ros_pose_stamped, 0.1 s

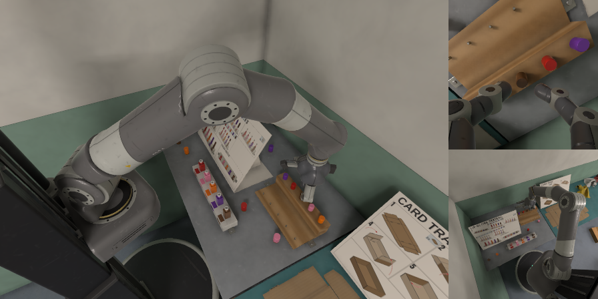R 578 -323 115, 5 3 -100, 83 56 6, 30, tips 0 -28 176, 30 124 157, 0 25 178, -30 123 159. Base. Camera 47 -483 831, 47 51 -72, 71 -70 -3
pose: {position: {x: 0.5784, y: -0.3233, z: 0.1148}, orientation: {x: 0.468, y: 0.883, z: 0.027, w: 0.016}}
gripper: {position: 0.0302}
thumb: {thumb_x: 0.0000, thumb_y: -0.0280, thumb_z: 0.1758}
index: {index_x: 0.0303, index_y: 0.1244, index_z: 0.1568}
middle: {middle_x: 0.0000, middle_y: 0.0254, middle_z: 0.1780}
ring: {ring_x: -0.0303, ring_y: 0.1228, ring_z: 0.1588}
base: {forward: 0.0000, left: 0.0000, turn_left: 0.000}

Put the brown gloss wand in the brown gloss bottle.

pose: {position: {x: 0.5785, y: -0.3234, z: 0.0967}, orientation: {x: 0.467, y: 0.883, z: 0.027, w: 0.016}}
gripper: {position: 0.0247}
thumb: {thumb_x: 0.0000, thumb_y: -0.0250, thumb_z: 0.1748}
index: {index_x: 0.0303, index_y: 0.1234, index_z: 0.1578}
middle: {middle_x: 0.0000, middle_y: 0.0204, middle_z: 0.1770}
ring: {ring_x: -0.0303, ring_y: 0.1238, ring_z: 0.1578}
